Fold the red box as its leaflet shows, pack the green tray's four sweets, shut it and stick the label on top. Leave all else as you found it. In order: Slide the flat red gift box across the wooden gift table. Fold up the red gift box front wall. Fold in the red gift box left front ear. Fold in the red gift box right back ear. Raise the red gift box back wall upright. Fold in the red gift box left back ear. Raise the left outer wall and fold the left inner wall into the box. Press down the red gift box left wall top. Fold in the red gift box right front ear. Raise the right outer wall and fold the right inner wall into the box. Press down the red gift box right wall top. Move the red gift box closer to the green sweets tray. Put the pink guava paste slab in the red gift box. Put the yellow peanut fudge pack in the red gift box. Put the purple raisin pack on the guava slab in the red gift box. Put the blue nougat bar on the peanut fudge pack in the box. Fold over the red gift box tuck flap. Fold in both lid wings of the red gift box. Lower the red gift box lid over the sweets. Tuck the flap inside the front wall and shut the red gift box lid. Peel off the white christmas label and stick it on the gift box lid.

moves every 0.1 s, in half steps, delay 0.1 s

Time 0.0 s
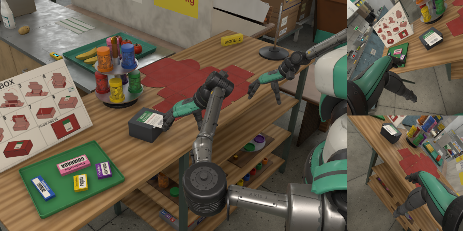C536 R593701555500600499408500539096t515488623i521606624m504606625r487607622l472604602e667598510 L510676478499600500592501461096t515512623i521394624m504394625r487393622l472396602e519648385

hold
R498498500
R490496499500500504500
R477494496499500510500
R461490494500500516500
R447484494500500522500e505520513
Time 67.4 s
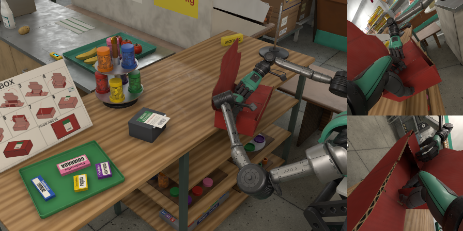C536 R579728598455589508457486411000t517533623i521548625m504544624r488545621l472549609e679696577 L565716552510597521459524412062t517492624i521416625m504413625r488418621l473417609e563702443

L487522505477500510500t498493500i500504500m500504500r500503500l500503500
L488518503481500508500t499494500i500505500m500504500r500503500l500503500
L490516501487500507500t499494500i499505500m500504500r500503500l500503500
L492514499490500505500t499495500i499505500m500504500r500503500l500503500
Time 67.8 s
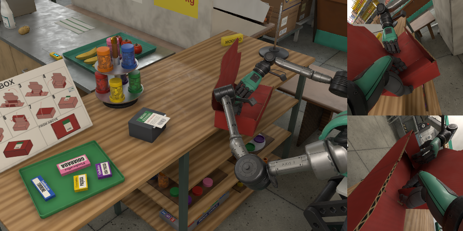C536 R579728598455589508457486411000t517533623i521548625m504544624r488545621l472549609e679696577 L563720551503600506458507410052t516486625i521420625m504418625r488422621l473420609e562698449

L492510499492500503500t500495500i499505500m500504500r500504500l500503500
L492508499492500503500t500495500i500506500m500504500r500504500l500503500
L492508497494500503500t500495499i500506499m500504499r500504500l500503500
L491506495t500495499i500507499m500505499r500504500l500504500
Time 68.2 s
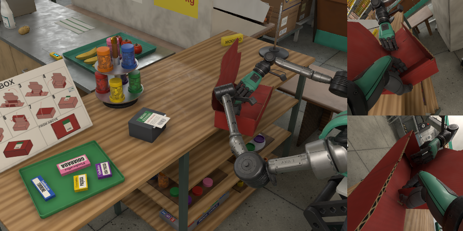C536 R579728598455589508457486411000t517533623i521549625m504544624r488545621l472549609e679696577 L562721550500600501457501409044t515481625i521423625m504422625r488426622l473424609e561697450

L491504495498498500500t500495499r500501500
L493504495t500496499r500501500l500503500
L493504495498500500500t500497500i500504500m500502500r500501500l500502500
L493502495t500497500i500504500m500502500l500502500
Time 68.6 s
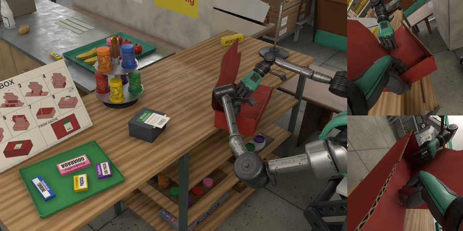C536 R579728598455589508457486411000t517533623i521549625m504544624r488545621l472549609e679696577 L561722549500600500458500409035t516476623i521426625m504425625r488427622l473428609e561697449

Li500505500m500503500l500502500
Lt500498500m500503500l500502500
Lt500498500i500506500m500504500r500501500l500502500
Lt500498500i500506499r500501500l500502500
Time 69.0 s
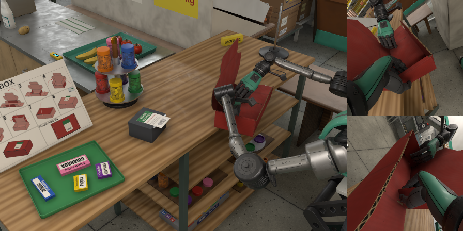C536 R579728598455589508457486411000t517533623i521549625m504544624r488545621l472549609e679696577 L561722548500600499458499409031t516473624i521427626m504427625r488428622l472430609e561696449

Lt500498500i500506499m500504500r500501500l500502500
Lt500497500i500506499r500501500l500502500
Lm500504499l500502500
Lt500496499i500506499m500504499r500501500l500502500
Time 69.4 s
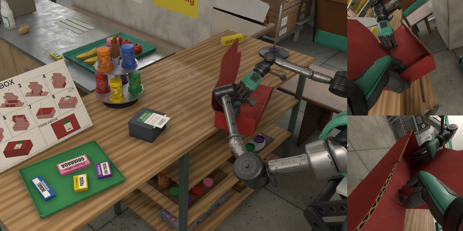C536 R579728598455589508457486411000t517533623i521549625m504544624r488545621l472549609e679696577 L561722548499600499458499409026t516471624i521430625m504429626r488429622l472433609e561696449

Lt500495499i499507499m500504499r500502500l500502500
Lt500494498m500504499l500502500
Lt500493498i500507498m500504499
L496500502t500491498i500507499r500502499l500502500
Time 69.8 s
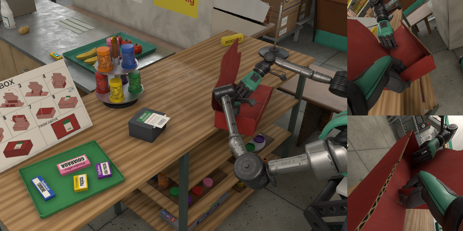C536 R579728598455589508457486411000t517533623i521549625m504544624r488545621l472549609e679696577 L561722548500600499458499409022t516469623i521433625m504432625r488431622l472435609e561697449

L496500502t501491498i500507499m500503500
L496500502502500498500t501490497i500507498m500503499
L496502502506500497500t501488496i500509497m500504499l500501500
L496502502510500495500t501487496m500505499l500501500
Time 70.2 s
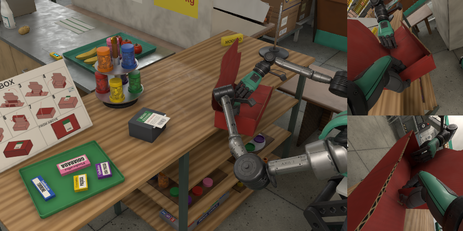C536 R579728598455589508457486411000t517533623i521549625m504544624r488545621l472549609e679696577 L561722548500600500458501409018t516468623i521435625m504434625r488433621l472437609e561697448

L496502502512500495500t501486496i499510498
L496502500512500495500t501485495r500501500
L496502500511500493500t501483494i499511497m500505498l500501500
L496502502509500493500t501482494i499512496m500506498l500502500
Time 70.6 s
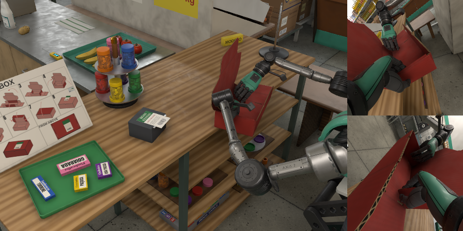C536 R579728598455589508457486411000t517533623i521549625m504544624r488545621l472549609e679696577 L561722547504600509458510410017t516467623i521435626m504435625r488433621l472438609e561699445

L496502502510500495500t502481494i500513496m501507498r500501500l501501500
L496502502508500497500t502480493l501502500
L496504502506500497500
L498504502504500498500t502479492i499514495r500501500
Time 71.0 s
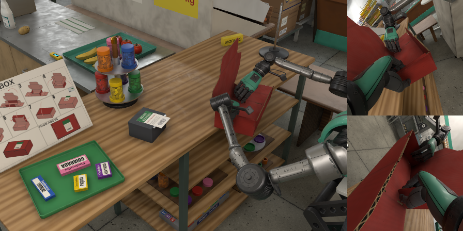C536 R579728598455589508457486411000t517533623i521548625m504544624r488545621l472549609e679696577 L560722547507599515458517411015t516466623i522436625m504436626r488434621l472438609e562701442

L498504502504500496500t502478491m500506497r500502500l500503499
L496504502504500496500
L496502502504500498500t502477491i499515495m500507497r500502500
L496502502506500497500t502476491r500502500
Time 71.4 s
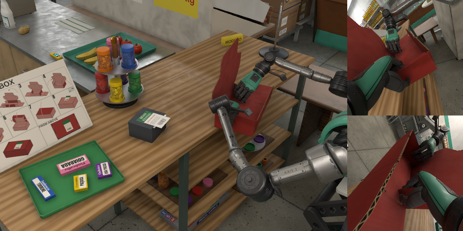C536 R579728598455589508457486411000t517533623i521548625m504544624r488545621l472549609e679696577 L560722547509598518458520411013t516465623i521437625m504437625r488436621l472438609e563702441

L496502502506498497500t502476490i499515495r500502500
L496502502506498497500t502475489r500502500
L496502502504500496500i499514495r500502499
L496502504504500496500t503473488i499516494m500507498r500503499l501504499
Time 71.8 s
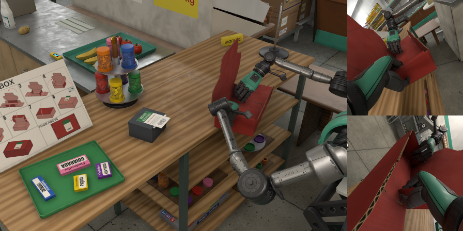C536 R579728598455589508457486411000t517533623i521548625m504544624r488545621l472549609e679696577 L560722546510597522459524412008t516463622i521440625m504439624r488438621l472438609e563703439

L496502504506498497500t503475489
L496502502506498497500t502480492i499512496m500504499r500501500l501503500
L498502504504500498500t503475488i499512495m500506497r500501500
L498502504504500496500t503473487i499514494r500502500l500504499
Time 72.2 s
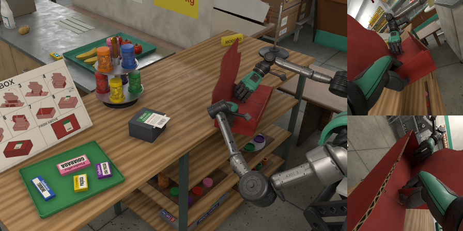C536 R579728598455589508457486411000t517533623i521548625m504544624r488545621l472549609e679696577 L560722546511596525459527413004t516461622i521442624m504441624r488440620l472438609e564704437

L496502504504500496500t503471486i499516494m500508497l500505499
L496502504504498498500
L496502502504498498500r500502500l501505499
L496502502504498498500i500516493m501508496
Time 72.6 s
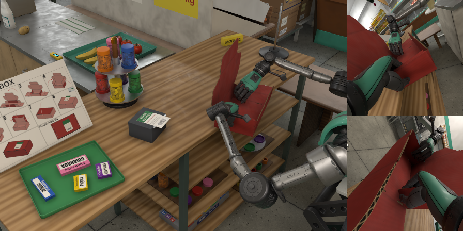C536 R579728598455589508457486411000t517533623i521548625m504544624r488545621l472549609e679696577 L560722546513595527459530414004t515461622i520443625m504442624r488440621l471439609e564705437

L496502504500498500500t502482493i500510496m501505498l501503499
L497502506490498503500t500497499i500502499m500501499r500500499l500501500
L497500508481498508500t500494499i500504499m500501500r500500501l501502500
L499502508471498513500t502480492i500511496m500505498r500501500
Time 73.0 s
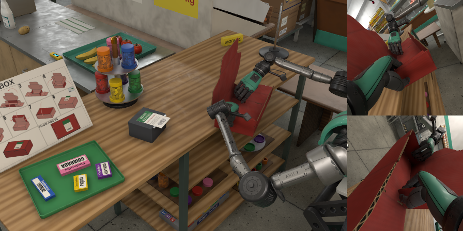C536 R579728598455589508457486411000t517533623i521548625m504544624r488545621l472549609e679696577 L560722546511597523459526413006t515462623i520442625m504441625r487440621l472439610e564704437

L499502508467500516500t504467483i500518492m501509496r501503499l501503499
L499502508471500513500t504467483i499519492r501505498l500503499
L499502506479500510500r500503499
Lm500509496l499500500
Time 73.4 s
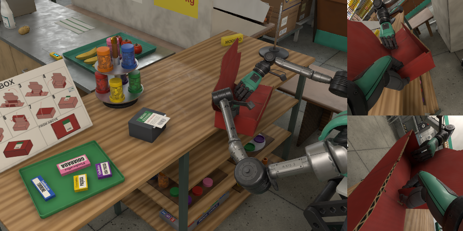C536 R579728598455589508457486411000t517533623i521549625m504544624r488545621l472549609e679696577 L560722546501600502458502409003t516461623i520443625m505442624r488442621l472441609e561698445

hold
Ll501501500
L494502505498498500500
hold
hold
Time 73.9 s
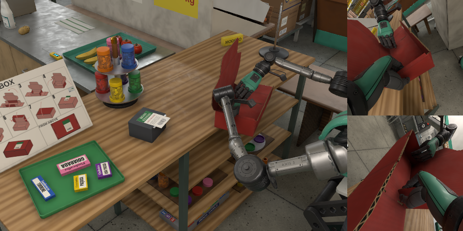C536 R579728598455589508457486411000t517533623i521549625m504544624r488545621l472549609e679696577 L560722546500600499458499409003t515461623i519443625m504442624r487442621l472442609e561697447

R498518500t500510498i499492497 Lt504470484i501517493m500508497l500501500
R498510500t500515496i498490496m501498499r500499499 Lt504473487i501515494m500507497r500501500
R500506502496500500500t500516495i498489495 L492502505500502500500t503476489i501513495m500506498
R502506502496502502500m501497499 L491502507500506500500t502478490i500512495m500505498
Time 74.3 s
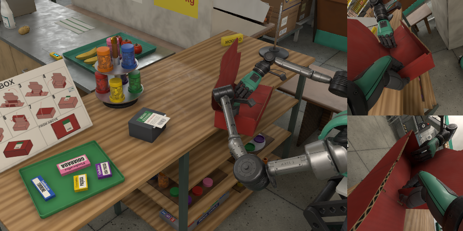C536 R579728598456589508457486411000t517533623i520548625m504544624r488545620l472549609e679696577 L560722547500600499458499409004t516461623i520443625m504442624r487441621l472442609e561697447

R504506502498506502500i500490496 L483502514500510500500t502479491
R508506501498512502500 L474502523500516500500t502480491i499511496l499501500
R510504503498516502500 L465502530500524500500i499510496m501504498
R508504503498518500500 L461502534500528500500t502481492i499509497
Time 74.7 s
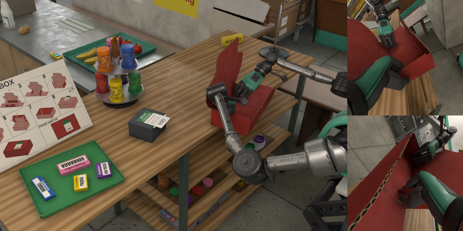C536 R580728599456589511450486414000t516532623i521548625m505543624r488544620l472549609e682697577 L555722550500600499449499414004t516462623i521443625m504443624r487442621l472442609e561695452

R508506503498518500500 L459502534500528500500m500503499l500501500
R508506501498518502500 L461502534500526500500
R506506501498514502500 L467502530502524500500m500503499r500500501
R504506502498510500500 L476502523502518500500
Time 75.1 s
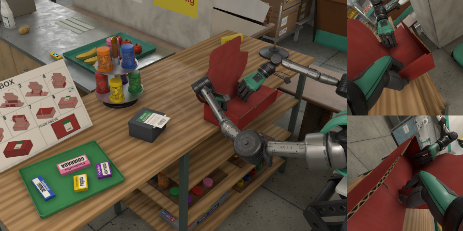C536 R582728600458589517439486422000t516532623i521547625m505543624r488544620l472549609e688699577 L547722556500600499433499426004t516462623i521443625m504442624r487442621l472442609e563687466

R504510500498506500500 L486502516500510502500t501481492l501502500
R502516498498504502500t501517494i498492496 L493502509500506502500r500502499
R500522498 Lr501504499
R500530498 L500502502500500500500
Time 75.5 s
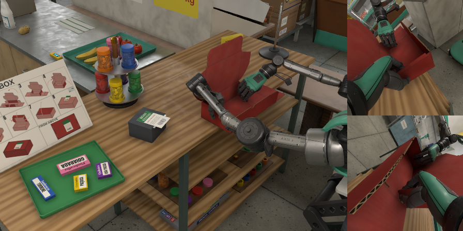C536 R583728600458589519435485425000t516532623i520546624m505543624r488544620l472549609e690700577 L544722559500600499427499432004t516462623i521443625m504442624r487442622l472443610e565681474

hold
Ri500491496
hold
hold
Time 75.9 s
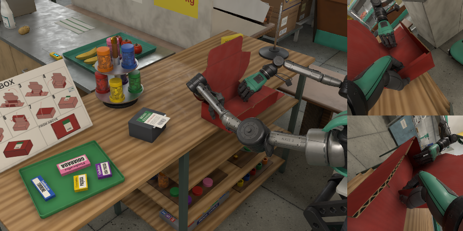C536 R583728600458588519435485425000t515531623i520546624m505543624r488544620l472549609e691700577 L544722558500600499427499432004t516462623i521443625m504442624r488443622l472443610e565681474

R500530500t503527489i499487493m500495496r501499500 Lt500490497i500504499m500501500r500501500
Rt504534485i499483491m500493495r501498499 Lt500501500i500501500m500501500r500501500l500501500
Rt504535484i498482490 L497500506507498507500i500499500m500499500r500499500l500499500
R500532500498498496500 L495502507516498514500t500501500i500498500m500498500r500498500l500498500
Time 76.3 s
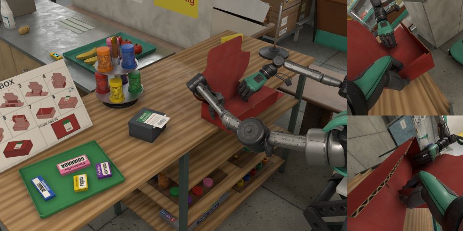C536 R583728600457588519436485425000t516532623i521547624m505543624r488543620l472549609e690700577 L544722559499600500427499431007t516464624i521442625m504442625r488443622l472444610e565681474

Ri498481490 L492502505522498522500t499500500i500497500m500497500r500497500l500496500
L492504505527498525500t499501500i500497500m500497500r500497500l500496500e482534440
L493504507527498525500t499505500i500495500m500496500r500494500l500493500e485532439
L495506507527500525500l501493500e490532445
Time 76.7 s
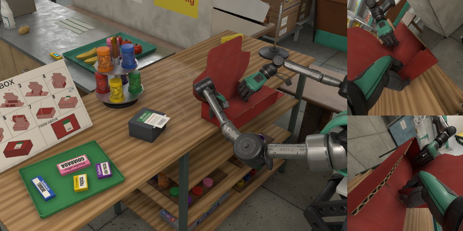C536 R583728600457588519436485425000t516533623i520547624m504544624r488543619l472549609e690700577 L543722560481597517429499430012t516466624i521439625m504439625r488439622l472439610e562688463

L495510507527500525500m500497500l500494499
L494512505527500525500t500502500
L494516505525500524500l500499500
L494518505522500520500r500500499
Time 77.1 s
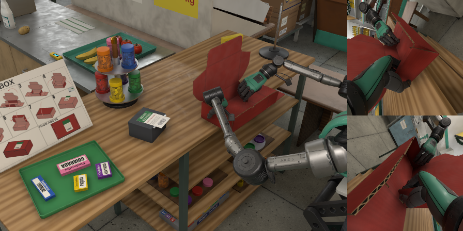C536 R583728600457588519436485425000t516533623i520547624m504543624r488543619l472549609e690700577 L541723561463586536429499430020t515470624i521436625m504435625r488435622l472432609e561695452

L496524504513500511500
L496530502
L498536504
L496540502
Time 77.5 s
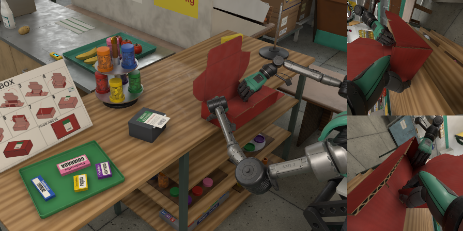C536 R583728600457588519436485425000t516533623i520547624m504544624r488543619l472549609e690700577 L541726562457580543429500430020t515471624i521436625m504435625r488435621l473432609e562700447

L496540500
L494536501496500500500t500504500i500497500m500497500r500496500l500497500
L492524501492502497500t500509500i500491500m500491500r500491500l500491500
L494510501485502494500t500514500i500486500m500486500r500488500l500487500
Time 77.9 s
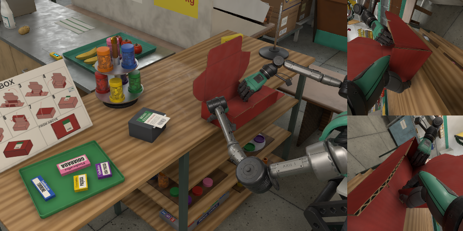C536 R583728600457588519436485425000t516533623i520547624m504544624r488543619l472549609e690700577 L542727562460582541429500430024t515473624i521434625m504433625r488433621l473431610e562700448

L494494503479500488500t500512500i500487500m500488500r500488500l500489500
L496482504474498483500i501488500
L500480504470498481500i501495500
L502488502470498479500i500499500
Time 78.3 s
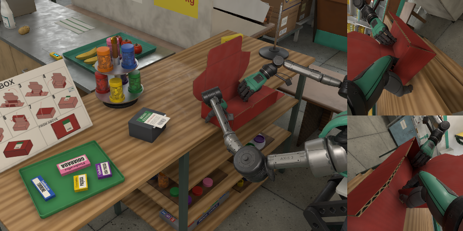C536 R583728600457588519436485425000t516533623i520547624m504544624r488543619l472549609e690700577 L542725561469592525429496430051t515486624i521419625m504420625r488419621l473418610e562695455

L502496504468496479500i500501500
L503502506468494481500l500499500
L503504508468494483500i500501500
L503506506472494485500
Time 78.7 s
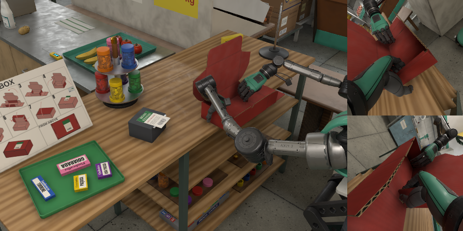C536 R583728600457588519436485425000t516533623i520547624m504544624r488543619l472549609e690700577 L544725560483599502430490429052t515487624i521419625m504420625r488419621l473417610e563687468

L502508504481494490500
L500514504489496495500
R500530498 L496526502
R500528498t502526490i499485493m500495496 L496534502
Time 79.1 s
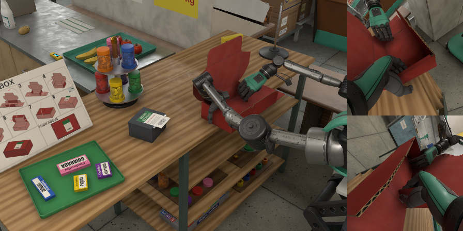C536 R583728600457588519436485425000t516533623i520547624m504544624r488543619l472549609e690700577 L545727560490599489432485428052t515487624i521419625m504420625r488419621l473417610e567681477

R500522498t501509498i500495498m500498499 L496532502
R498512500t500499500i500501500m501500500r500501500 L494536499m500500501
R496502500t500499500m501501500r500502500l500502500 L494536497m500498501
R496494500t500499500i500502500m500502500r500502500l500503500 L492536497i499495502
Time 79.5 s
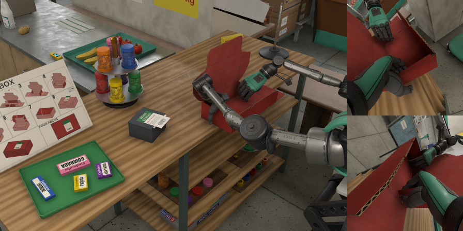C536 R583728600458589519436485425000t516531624i520548625m504545624r488543619l472549609e690700577 L545728561492599491431488428049t515487624i521424624m504422624r488419621l473417610e568682478

R496490500502494500500t501498499i500503500m500503499r500503500l500504500 Li499494502m500496502
R498490498508488499500t501496499i500508500m500508500r499508501l500507500 Li499493502m500495502
R497494494514480499500t500490500i500519502m500517502r499515501l499516500 Li499492502m500495502
R497496492518474498500t499484501i500515501m500520502r500519502l500516500 Li499491502m500495502
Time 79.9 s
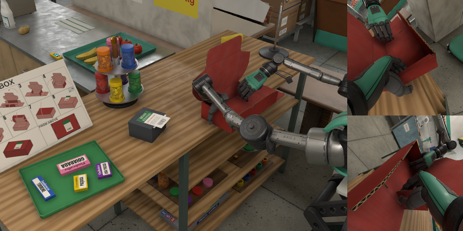C536 R583726599457588519441489420011t516527623i520554625m504551624r488550620l472556609e689699578 L545728561492599492431489428049t515487624i521424625m504422625r488419621l473417610e568682478

R497496490516474500500t499483500i501516500m500514500r500520501l500515500 Lm500494502
R495496490515476504500t499487500m500512500l501510500 Li499490501
R480498486511482507500t499498500m500507500r500508500e494494501 Li499490501m500494501
R464498484505490508500t499504500 Li499489500
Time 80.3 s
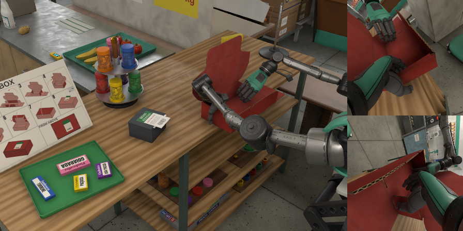C536 R583724596451585522457499410049t515508624i521572625m504571625r488571621l472574609e688698578 L545728561492599492431489428049t515487624i521423625m504421625r488419621l473417610e568682477

R450496485503496506500t499507501 Lm500494501
R443496490t499506501 Li498488500
R442496500500498502500t499506500 Li498488501m500494502
R450498507 Li498488501m500494502
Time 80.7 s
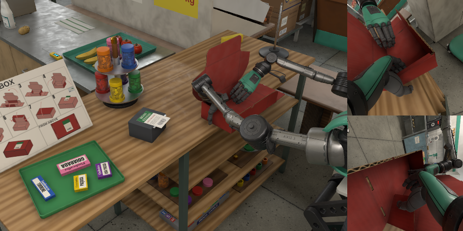C536 R573722593448582522460499408045t515513625i521573625m504573625r488574621l472576609e682697577 L545728561492599492431489428050t515487624i521422625m504420625r488419621l473417610e568681477

R469502509500500500500 Li498487501m500494502
Lm500494502
Li498487501
Rt499500500 Lm500494502
Rt499499500 Li498486501
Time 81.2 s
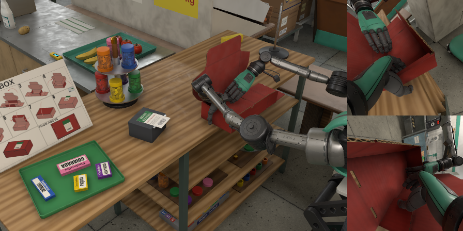C536 R568722593447582522460499408042t515517624i521573625m504573625r488574621l472576609e675695576 L545728561492599492431489428051t515487624i521421625m504420625r488419621l473417610e568681477

hold
Rt499498500
Li498485499m501494501
R495506507t499498500
R493508509t499497500
R493510511t499497501 Li498485500
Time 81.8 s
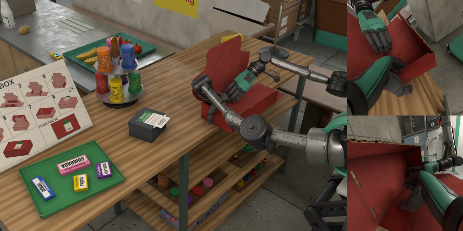C536 R568722593447582522460499408042t515516624i521573625m504573625r488574621l472576609e675695576 L545728560492599492431489428052t515487624i521421625m504419625r488419621l473417610e568681477

hold
Lm501495502
hold
Li498484500
R497504506t499499499
R503502506498502498500
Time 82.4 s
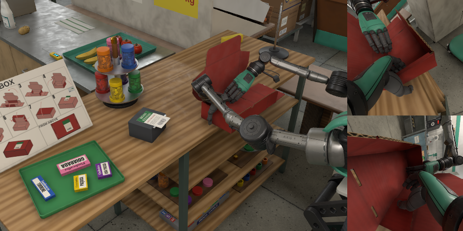C536 R568722594447582522460499408044t515514625i521573625m504573625r488574621l472576609e674695576 L545728560492599492431489428052t515487624i521421625m504419625r488419621l473417610e568681477

R517496504498506496500 Li497484500
R541482504495516490500 Lm500496502
R553472506493522487500
R545468507490524485500
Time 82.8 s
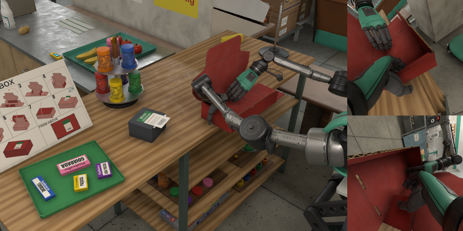C536 R573720594451584524454499411045t515514624i521573625m504573625r488574621l472576609e680695577 L545728560492599492431489429052t515487624i521420625m504419625r488419621l473417610e568681477

R531466509488526483500t500501500 Li497483500m501496502
R517464510486528483500t501501500
R511466513484530484500
R511470513484532482500t501502500
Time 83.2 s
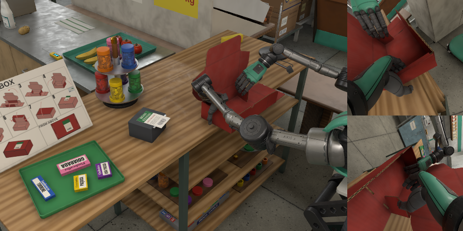C536 R582712595466591526438499422045t514514624i521573625m504573625r488574621l472576609e686692580 L545728560492599492431489429052t515487624i521421626m504419625r488419621l473417610e568681477

R514478515484532484500t500503500 Li497482499
R517490512482532486500t500504500
R523500512483532488500t500504500 Lm501497501
R527504511485534490500t500504500
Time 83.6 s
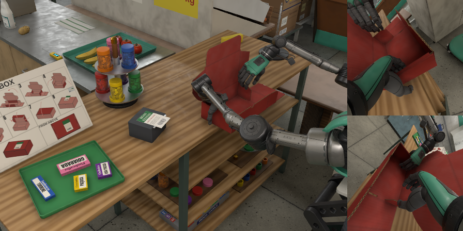C536 R586706596483596520421498439042t515517624i521573625m504573625r488574621l472576609e686689582 L545728560492599492431489429052t515487624i521421626m504419626r488419621l473417610e568681477

R531504509485534492500
R533504507485534492500
R535506506483536494500e543496505
R533504507483536494500 Li498481498m501498501
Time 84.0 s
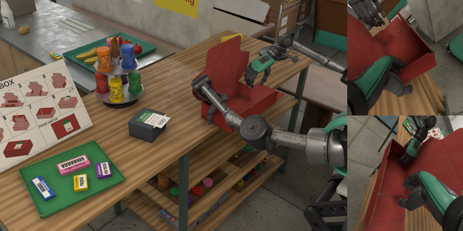C536 R594706596493599513408499462038t515520624i521573625m504573625r488574621l472576609e693689583 L545728560492599492431489429052t515487624i521421626m504419625r488419621l473417610e568681477

R533504505483534496500
R528504501484534498500
R526506499484536498500 Lm500498502
R524504497484536500500
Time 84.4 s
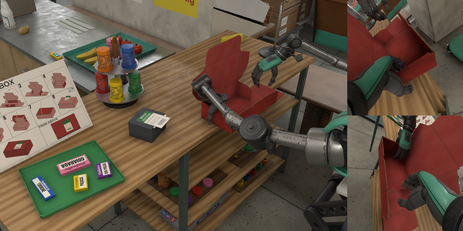C536 R603706596498600502401498488038t515520624i521573625m504573625r488574621l472576609e703689583 L545728561492599492431489429053t515487624i520417625m505419625r488419621l473417610e568682477

R524506495484534502500 Li499487500
R524508495484534502500 Li499490500
R522510496484536504500 Li499492501m499497502
R520510498487534505500 Li499494500
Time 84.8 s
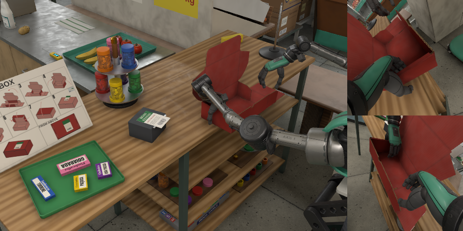C536 R609707593496599491401497515038t515520624i521573625m504573625r488574621l472576609e712689582 L545728561492599493431490428055t515487624i520413625m505420625r488419621l473417610e568682477

R518514500488530505500 Li500495501m499497501
R511524505490526505500 Li500496501
R503538510490520503500 Li500497501m499496501
R497558512492516501500 Li501498501
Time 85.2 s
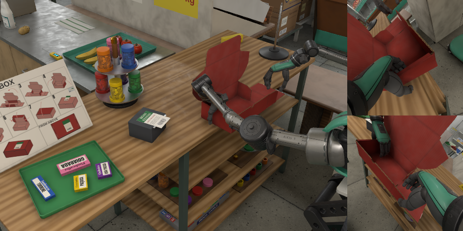C536 R613709592488598484408495538038t515520624i521573625m504573625r488574621l472576609e721688580 L545728561493599493431490428055t515487624i520414626m504420626r488419621l473417610e568682477

R494568515494512501500 Li501499500
R490556517494508503500 Li501500500
R481536526494502503500 Li501501500m499496500
R462520544494494503500
